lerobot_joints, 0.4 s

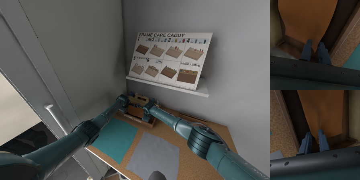R joints 62 -6 -81 38 48 -57 -26, 617 30 38, 39 7 -92, 90 -23 36, 18. L joints 49 8 -30 44 17 -65 94, 666 216 38, 39 8 -92, -90 25 -37, 18. Torso joints 480. Base. Head 12 33. Camera 116 18 628, 82 17 -54, 21 -98 0
{"right_j1.pos": 62.0, "right_j2.pos": -5.9, "right_j3.pos": -81.3, "right_j4.pos": 38.2, "right_j5.pos": 47.9, "right_j6.pos": -56.9, "right_j7.pos": -25.6, "right_grip.pos": 17, "left_j1.pos": 48.6, "left_j2.pos": 8.2, "left_j3.pos": -30.5, "left_j4.pos": 43.8, "left_j5.pos": 16.6, "left_j6.pos": -65.4, "left_j7.pos": 93.5, "left_grip.pos": 17, "t1.pos": 479.8, "forward.pos": 0.0, "left.pos": 0.0, "turn_left.pos": 0.0, "pan.pos": 11.9, "tilt.pos": 33.0}

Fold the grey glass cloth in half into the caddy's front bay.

{"right_j1.pos": 64.2, "right_j2.pos": -3.9, "right_j3.pos": -83.2, "right_j4.pos": 43.1, "right_j5.pos": 50.0, "right_j6.pos": -59.9, "right_j7.pos": -22.7, "right_grip.pos": 17, "left_j1.pos": 48.4, "left_j2.pos": 9.3, "left_j3.pos": -30.1, "left_j4.pos": 48.1, "left_j5.pos": 17.0, "left_j6.pos": -69.8, "left_j7.pos": 93.6, "left_grip.pos": 17, "t1.pos": 479.8, "forward.pos": 0.0, "left.pos": -0.2, "turn_left.pos": 0.0, "pan.pos": 12.0, "tilt.pos": 33.0}
